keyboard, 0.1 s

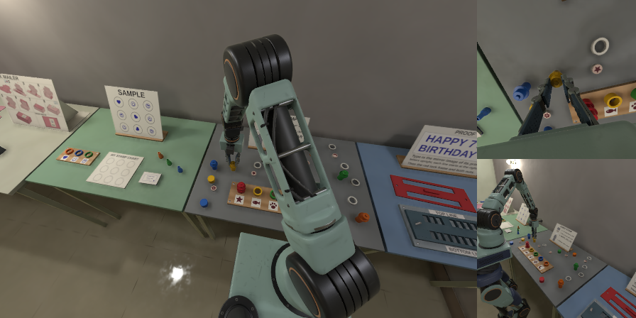R -28 702 486, 0 100 1, 98 1 -19, 25. Base. Camera 772, 0 81 58, 100 0 0

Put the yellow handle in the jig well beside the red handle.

> d1 r7 s1 x25
